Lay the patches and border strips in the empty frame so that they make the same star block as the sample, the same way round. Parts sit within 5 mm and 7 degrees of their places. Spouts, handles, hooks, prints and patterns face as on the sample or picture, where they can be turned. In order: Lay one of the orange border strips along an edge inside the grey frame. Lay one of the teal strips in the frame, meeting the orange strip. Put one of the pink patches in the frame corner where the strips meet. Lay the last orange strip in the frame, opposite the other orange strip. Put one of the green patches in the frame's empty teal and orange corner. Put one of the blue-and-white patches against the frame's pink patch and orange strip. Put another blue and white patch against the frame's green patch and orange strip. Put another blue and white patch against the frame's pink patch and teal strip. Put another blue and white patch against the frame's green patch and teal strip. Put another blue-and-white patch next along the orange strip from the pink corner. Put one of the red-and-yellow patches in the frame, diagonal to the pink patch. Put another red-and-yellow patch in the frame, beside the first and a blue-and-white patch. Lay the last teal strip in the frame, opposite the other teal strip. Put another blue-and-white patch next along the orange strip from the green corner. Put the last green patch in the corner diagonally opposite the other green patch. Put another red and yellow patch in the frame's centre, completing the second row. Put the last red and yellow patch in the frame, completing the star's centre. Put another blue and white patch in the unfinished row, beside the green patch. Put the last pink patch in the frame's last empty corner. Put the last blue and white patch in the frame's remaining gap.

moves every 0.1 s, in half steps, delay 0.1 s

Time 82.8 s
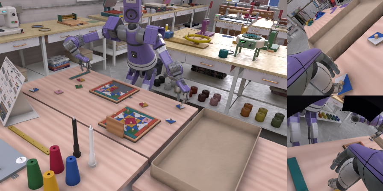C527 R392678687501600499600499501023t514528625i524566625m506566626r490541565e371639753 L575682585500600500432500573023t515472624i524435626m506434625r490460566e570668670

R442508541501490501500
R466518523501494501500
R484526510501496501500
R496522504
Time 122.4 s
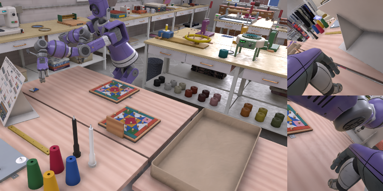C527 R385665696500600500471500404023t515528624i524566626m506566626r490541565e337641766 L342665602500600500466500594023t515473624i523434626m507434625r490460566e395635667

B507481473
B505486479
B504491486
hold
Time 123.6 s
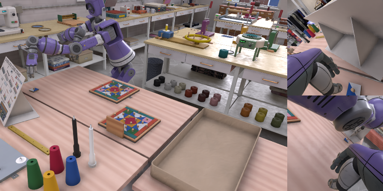C527 R375665704500600500464500407023t515528624i524566626m506566626r490541565e332641777 L326666613500600500472500596023t515473624i523434626m507434625r490460566e383635674

L496538504
L493548504
L496554504500502500500
L496550504
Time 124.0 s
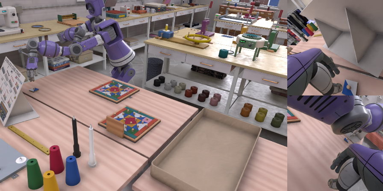C527 R375665704500600500464500407023t515528624i524566626m506566626r490541565e332641777 L325676614500600500473500596023t515473624i523434626m507434625r490460566e383638676

L497546503
L497538503
L497522500
hold
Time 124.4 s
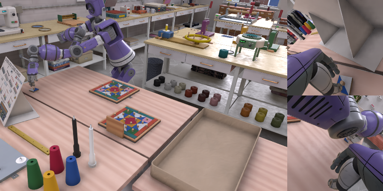C527 R375665704500600500464500407023t515528624i524566626m506566626r490541565e332641777 L324682614500600500473500596023t515473624i523434626m507434625r490460566e383641677

hold
hold
L501514499t500494500i500506500m500505500
L501530499
L501534499t500495500i500507500m500505500
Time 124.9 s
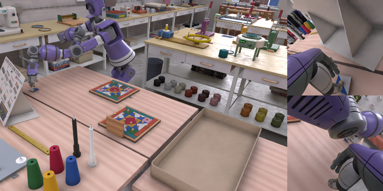C527 R375665704500600500464500407023t515528624i524566626m506566626r490541565e332641777 L324685614500600500473500596015t515468624i523438626m507438625r490460566e383641677

L500524500t500495500i500507500m500505500
L500514500t500496500i500507500m500505500
L499508501t500496500i500507499m500505500
Lt501500500i500503499m500506500
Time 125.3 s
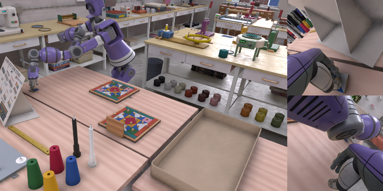C527 R375665704500600500464500407023t515528624i524566626m506566626r490541565e332641777 L324688614500600500473500596006t515465625i524445626m507443626r490460566e383642678

Lt500498499i500502499m500501499
Lr500500499
hold
L500498500
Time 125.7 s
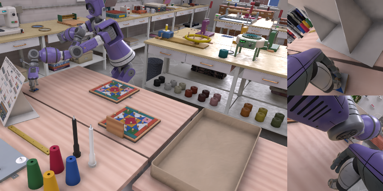C527 R375665704500600500464500407023t515528624i524566626m506566626r490541565e332641777 L324689614500600500473500596005t515465624i524446626m507444625r490460565e383642678

L500482500
L503466500
L516454501500504500500
L533456504500510500500
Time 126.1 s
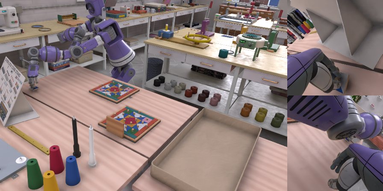C527 R375665704500600500464500407023t515528624i524566626m506566626r490541565e332641777 L326681614500600500475500597005t515465624i524446626m507443625r490460565e384643677

L559466509500518500500
L581482513500526500500
L596494514500530500500
L605498517501534499500e616568475
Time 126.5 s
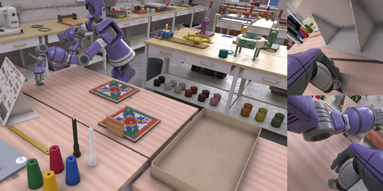C527 R375665704500600500464500407023t515528624i524566626m506566626r490541565e332641777 L340678617499600499491501600005t515465624i524446626m507443625r490460565e401659672

L607500517501534499500e620554479
L607500517501534499500e620542484
L607500517501534499500
L606502518501534499500
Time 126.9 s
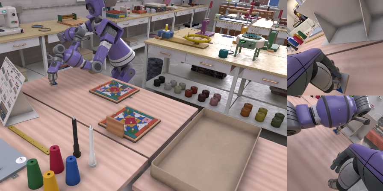C527 R375665704500600500464500407023t515528624i524566626m506566626r490541565e332641777 L365678621500600499518501598005t515465624i524446626m507443625r490460565e426669669

L607502517501534499500
L607500517503534500500
L606500516503534500500
L606500516501534499500
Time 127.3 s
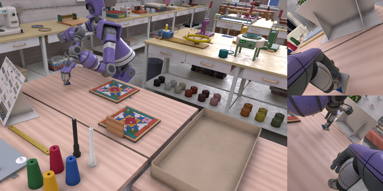C527 R375665704500600500464500407023t515528624i524566626m506566626r490541565e332641777 L387678625499600500542500591005t515465624i524446626m507443625r490460565e451672672

L606500516501534499500
L607500517500534500500
L606502518500534500500
L603502518501532499500
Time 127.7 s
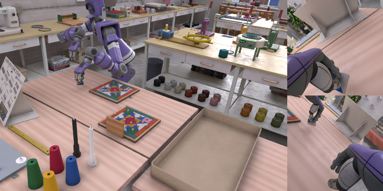C527 R375665704500600500464500407023t515528624i524566626m506566626r490541565e332641777 L407678628499600500561501579005t515465624i524446626m507443625r490460565e470674683

L605500517501532499500
L603500516501532499500e551498551
L606500516501534499500e545496548
L603500516501534499500
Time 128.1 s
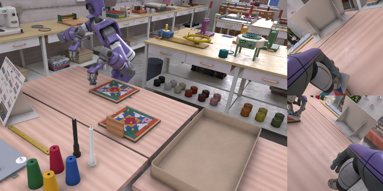C527 R375665704500600500464500407023t515528624i524566626m506566626r490541565e332641777 L428678632499600500578500563005t515465624i524446626m507443625r490460565e482673694

L607500517500534500500
L603502518500534500500e548476537
L606502518501534499500e558462533
L605500517501534499500e561452530
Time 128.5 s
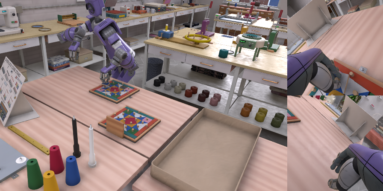C527 R375665704500600500464500407023t515528624i524566626m506566626r490541565e332641777 L454678636499600500592500539005t515465624i524446626m507443625r490460565e492668702

L606500518501534499500e562442528
L600500518500532500500e559436525
L588504514500528500500e545446520
L566508510499522499500e530460513
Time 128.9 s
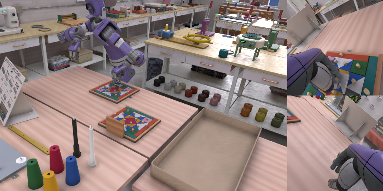C527 R375665704500600500464500407023t515528624i524566626m506566626r490541565e332641777 L473678640499600500598501518005t515465624i524446626m507443625r490460565e504657708

L542520506500514497500e523468511
L520528503501506499500e513484510
L507522501501502499500
hold
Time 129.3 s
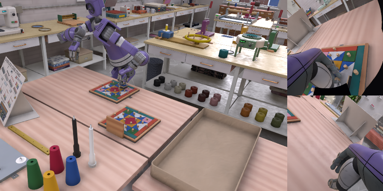C527 R375665704500600500464500407023t515528624i524566626m506566626r490541565e332641777 L477682641500600500599500514005t515465624i524446626m507443625r490460565e507653710

hold
hold
L497506500499494499500
L497510500497490497500
L499514501496492499500
